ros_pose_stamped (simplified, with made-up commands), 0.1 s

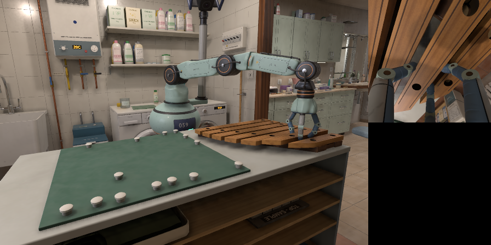R 666 244 50, -1 -1 -100, 100 1 -1, 53, tips 0 -37 147, 27 19 146, -28 19 147. Base. Camera 1203 -534 294, -88 42 -21, 43 90 -3
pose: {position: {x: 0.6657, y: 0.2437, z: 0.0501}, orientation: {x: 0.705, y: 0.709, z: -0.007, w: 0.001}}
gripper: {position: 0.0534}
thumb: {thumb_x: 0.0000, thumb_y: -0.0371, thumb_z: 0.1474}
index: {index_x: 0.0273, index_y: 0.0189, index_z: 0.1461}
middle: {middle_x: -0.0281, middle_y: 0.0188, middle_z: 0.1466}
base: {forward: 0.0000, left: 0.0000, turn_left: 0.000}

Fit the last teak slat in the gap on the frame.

pose: {position: {x: 0.6657, y: 0.2437, z: 0.0431}, orientation: {x: 0.705, y: 0.709, z: -0.009, w: 0.000}}
gripper: {position: 0.0388}
thumb: {thumb_x: 0.0000, thumb_y: -0.0118, thumb_z: 0.1387}
index: {index_x: 0.0232, index_y: 0.0049, index_z: 0.1427}
middle: {middle_x: -0.0230, middle_y: 0.0038, middle_z: 0.1427}
base: {forward: 0.0000, left: -0.0001, turn_left: 0.000}
